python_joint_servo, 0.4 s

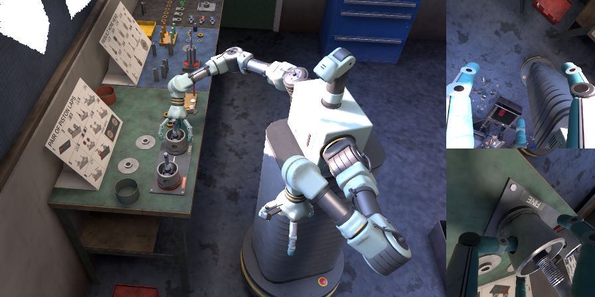R joints 63 64 -78 77 133 -71 -51, 520 -384 54, 17 50 -85, 27 80 53, 88, tips 0 -11 125, 63 36 143, -63 36 143. L joints 137 73 -99 123 -117 147 -49, 305 367 385, 0 0 -100, 72 -70 0, 142, tips 0 82 147, 71 -41 147, -71 -41 147. Torso joints 389. Base. Camera 660 926 1390, -18 -65 -73, -97 25 2
right.servo_j([1.104, 1.123, -1.368, 1.347, 2.313, -1.244, -0.893])
right.gripper.move(0.088)
right.move_thumb(0.000, -0.011, 0.125)
right.move_index(0.063, 0.036, 0.143)
right.move_middle(-0.063, 0.036, 0.143)
left.servo_j([2.390, 1.279, -1.727, 2.143, -2.044, 2.560, -0.848])
left.gripper.move(0.142)
left.move_thumb(0.000, 0.082, 0.147)
left.move_index(0.071, -0.041, 0.147)
left.move_middle(-0.071, -0.041, 0.147)
torso.move(0.389)
base.move(0.000, 0.000, 0.000)

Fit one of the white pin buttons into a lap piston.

right.servo_j([1.088, 1.146, -1.352, 1.312, 2.349, -1.276, -0.942])
right.gripper.move(0.086)
right.move_thumb(0.000, -0.010, 0.125)
right.move_index(0.062, 0.035, 0.146)
right.move_middle(-0.061, 0.035, 0.146)
